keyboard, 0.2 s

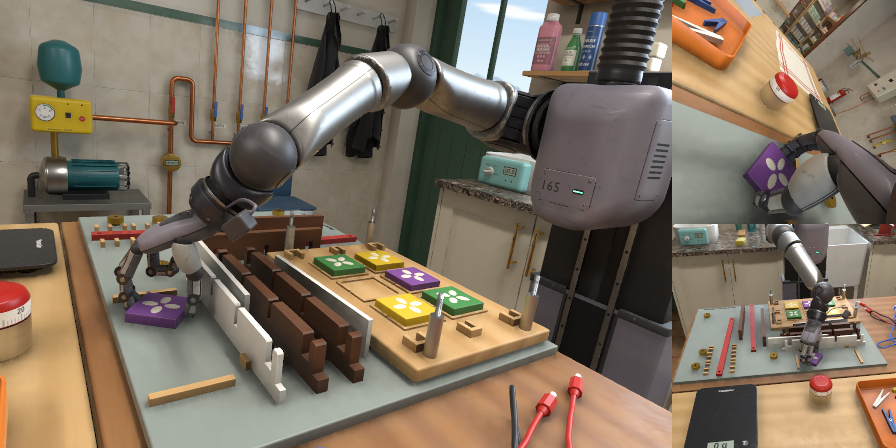R -168 234 466, -1 100 1, -100 -1 2, 52, tips 14 8 105, 18 73 105, 3 73 105, -9 34 55. Base. Camera 261, 3 25 97, 99 -12 0

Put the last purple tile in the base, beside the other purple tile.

> r8 w1 x15
